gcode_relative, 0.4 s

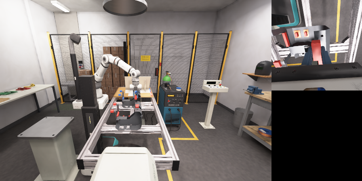R -260 -513 252, -1 0 -100, 1 -100 0, 22. Base. Camera -1297 -544 638, 95 3 -30, 3 -100 0

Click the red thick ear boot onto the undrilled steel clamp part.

G91 G1 X0.9 Y-0.7 Z-7.7 A0.0 B0.0 C0.0 S0.0
